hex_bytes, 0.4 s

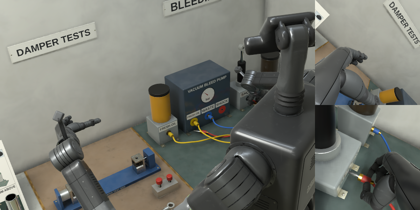R 359 1085 1618, -20 96 20, 86 7 51, 2, tips 17 35 106, 18 58 108, 7 45 62, -10 43 56, -22 42 51. L -298 737 1074, 49 17 86, 87 -21 -45, 96, tips 15 12 123, 21 -106 124, 4 -106 125, -13 -107 122, -28 -104 102. Base. Camera 1124, -5 54 84, 100 8 0

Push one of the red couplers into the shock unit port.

8117FA801800800800FFF800800800800800800800800800800800800800800800800800800800800800000800800800800800800800800800800800800800800800800800800
